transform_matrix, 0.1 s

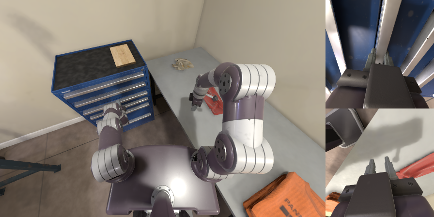R 406 -201 924, -1 -1 -100, 98 -20 -1, 30. L 605 410 699, 91 42 -2, -2 -1 -100, 24. Base. Head 0 57. Camera 16 2 1520, 54 0 -84, 0 -100 0
right matrix: 0.202 0.979 -0.007 0.406 0.979 -0.202 -0.007 -0.201 -0.008 -0.005 -1.000 0.924; gripper: 0.030
left matrix: 0.417 -0.016 0.909 0.605 -0.909 -0.008 0.417 0.410 0.001 -1.000 -0.018 0.699; gripper: 0.024
base: 0.000 0.000 0.000
head: -0.001 1.002

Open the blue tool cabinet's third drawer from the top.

right matrix: 0.202 0.979 -0.006 0.405 0.979 -0.202 -0.006 -0.201 -0.007 -0.005 -1.000 0.924
left matrix: 0.418 -0.036 0.908 0.600 -0.909 -0.021 0.417 0.409 0.004 -0.999 -0.041 0.699; gripper: 0.000
